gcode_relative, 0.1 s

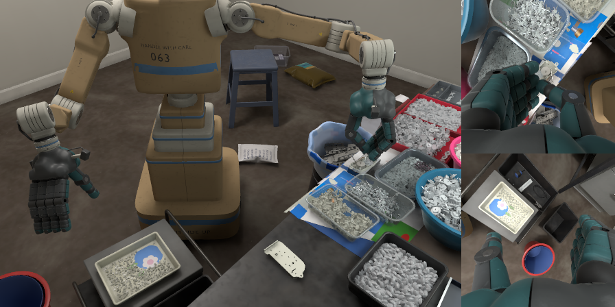R 647 -250 690, 34 22 -91, 92 -25 29, 156, tips 0 -96 181, 43 93 184, 14 93 184, -14 93 184, -43 93 184. L 532 602 807, 22 10 -97, -24 -96 -15, 0, tips 0 9 178, 43 -9 182, 14 -9 182, -14 -9 182, -43 -9 182. Camera 1357 188 1457, -78 1 -63, 1 100 0

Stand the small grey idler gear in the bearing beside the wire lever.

T2 G91 G1 X-1.9 Y1.0 Z1.0 A0.0 B0.0 C0.0 S0.2
